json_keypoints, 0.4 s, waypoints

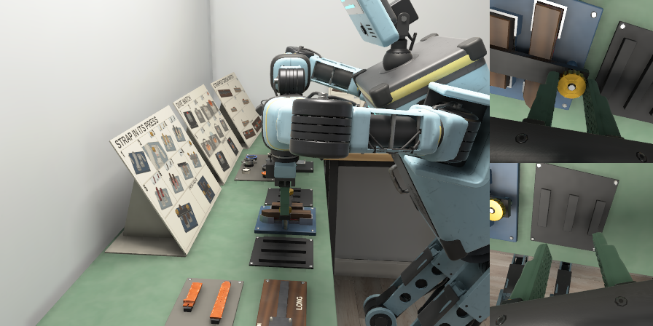R 379 -81 133, 0 0 -100, 38 -93 0, 46. L 391 150 67, 1 0 -100, 0 100 0, 28. Base. Camera 379 1186 500, 10 -95 -30, -100 -10 -2
{"right": {"points": [378.5, -80.8, 252.6, 366.1, -50.6, 132.5, 391.2, -111.7, 132.7]}, "left": {"points": [390.5, 150.4, 186.5, 391.2, 174.1, 66.5, 391.3, 126.3, 66.6]}, "base": [0.0, 0.0, 0.000]}

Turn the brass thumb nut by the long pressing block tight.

{"right": {"points": [378.5, -80.7, 252.5, 366.1, -50.5, 132.4, 391.2, -111.6, 132.6]}, "left": {"points": [390.2, 151.6, 185.5, 392.7, 160.9, 65.4, 388.2, 140.9, 65.5]}}
